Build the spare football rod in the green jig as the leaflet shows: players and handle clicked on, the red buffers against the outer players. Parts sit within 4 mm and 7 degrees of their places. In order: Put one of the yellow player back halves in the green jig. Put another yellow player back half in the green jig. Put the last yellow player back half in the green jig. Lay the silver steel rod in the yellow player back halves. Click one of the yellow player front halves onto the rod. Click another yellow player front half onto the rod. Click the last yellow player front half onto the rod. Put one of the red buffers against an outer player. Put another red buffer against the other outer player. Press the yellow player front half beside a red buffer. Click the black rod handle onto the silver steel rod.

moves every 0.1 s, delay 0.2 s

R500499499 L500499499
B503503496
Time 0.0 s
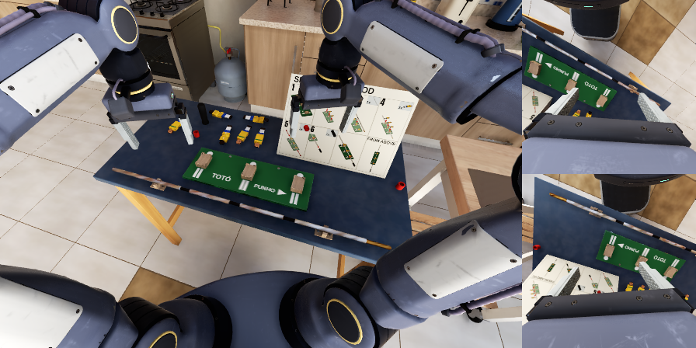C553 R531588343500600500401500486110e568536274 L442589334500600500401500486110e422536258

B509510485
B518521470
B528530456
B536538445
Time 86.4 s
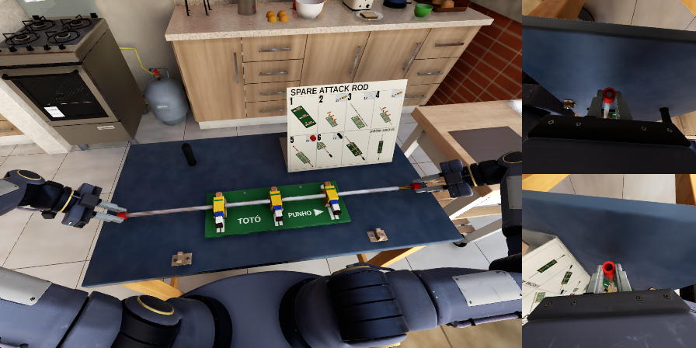C553 R629655350435573522511537408021e629615269 L390655320561579507488500599021e383562261

R475499496 L529499502
R473499496 L533499503501500500500
R478499496 L534500503
R484499497 L535500503
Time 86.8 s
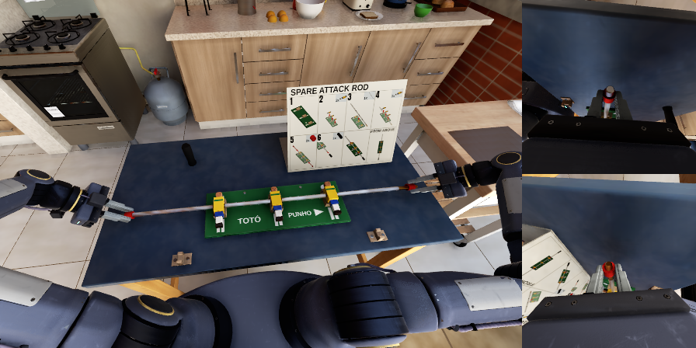C553 R622655349435573522511537408021e629615263 L399655321561579507488500599021e385559261

R489498498 L535499503
R491499498 L535499503
R490499498 L535499503
R486499498499500500500 L535499503
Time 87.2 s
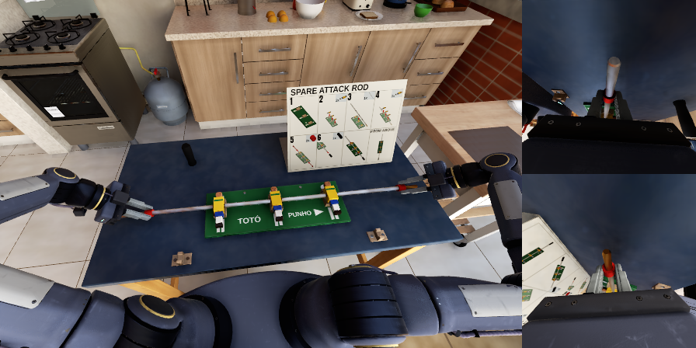C553 R615655348435573522511537408021e629615261 L414655323561579508488500599021e388556262

R476499497496499500500 L533499502
R463499495494499500500 L534499503
R463500495492500499500 L534500503
R463500494491500499500 L535500503
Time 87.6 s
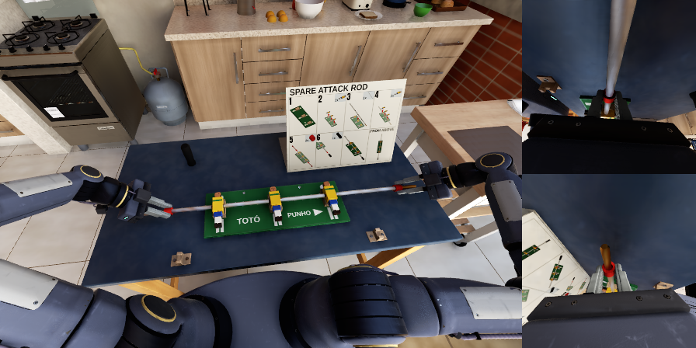C553 R609655348436574520511534407021e629613260 L429655325561579508488500599021e391554264

R460499494491500499500 L536499503
R459499494491500499500 L535499503
R458499494491500499500 L532499503
R458499494491500499500 L530499502
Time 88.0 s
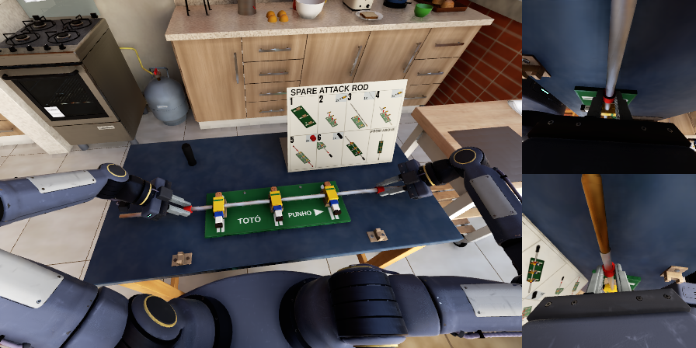C553 R593655346438578510511522403021e629608262 L444655327561579508488500599021e393554269

R458499494491500499500 L523499501
R459499494491500500500 L516499500
R463499495492500500500 L512499501
R470499496493500500500 L510499500
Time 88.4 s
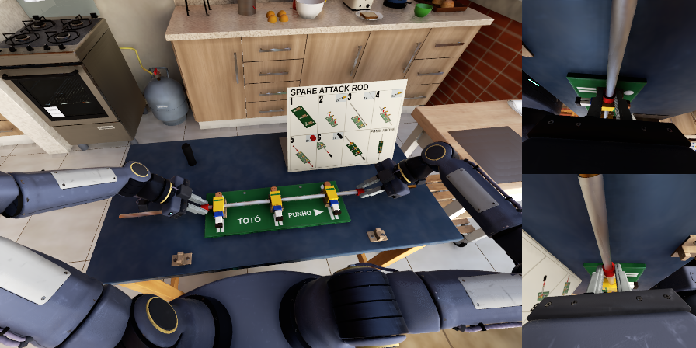C553 R576655343439579500512509401021e628604268 L455655328561579508488500599021e395554273

R479499496 L506499500
R485499497
R488499498500500501500
R490499498
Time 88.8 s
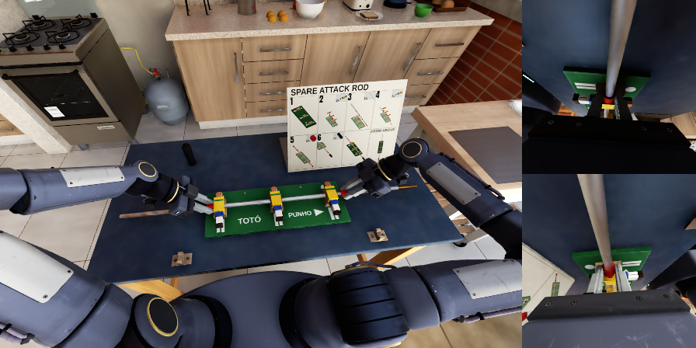C553 R565655342439579493511501401021e627602272 L458655328561579508487500599021e397554274

R494499499
R497499499
hold
hold
